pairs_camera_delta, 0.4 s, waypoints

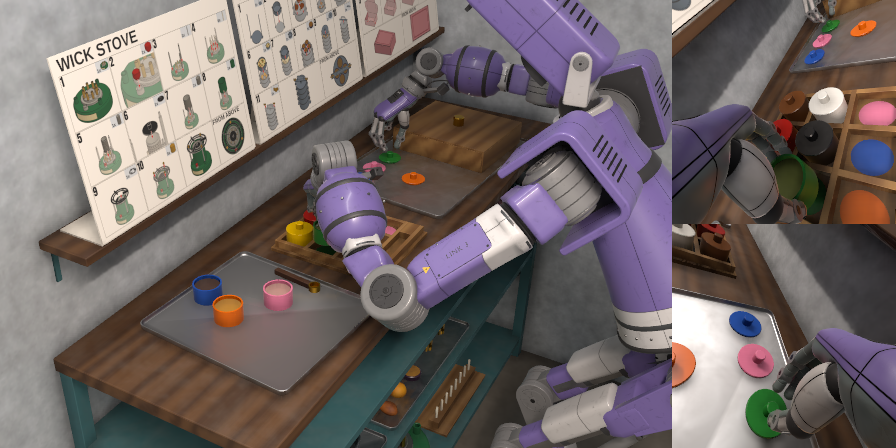R 136 -198 2073, -1 87 50, -96 14 -26, 20, tips 15 30 125, 23 64 126, 7 64 125, -10 40 66. L -16 2 1681, 0 86 51, 26 49 -83, 48, tips 15 -15 124, 24 -78 125, 6 -79 125, -10 -42 56. Base. Camera 924, 1 -86 -51

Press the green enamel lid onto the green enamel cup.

R: position x=+0 y=+5 z=+4 rotation rx=+0.2 ry=+0.1 rz=+0.0 grip=-1 thumb thumb_x=+0 thumb_y=+0 thumb_z=+0 middle middle_x=+0 middle_y=+0 middle_z=+0 ring ring_x=+0 ring_y=+0 ring_z=+0 | L: position x=+0 y=+4 z=+2 grip=-15 thumb thumb_x=+1 thumb_y=-17 thumb_z=-3 index index_x=-1 index_y=+9 index_z=-1 middle middle_x=+0 middle_y=+9 middle_z=-2 ring ring_x=+0 ring_y=+0 ring_z=+1 | base forward=+0 left=+0 turn_left=+0.0
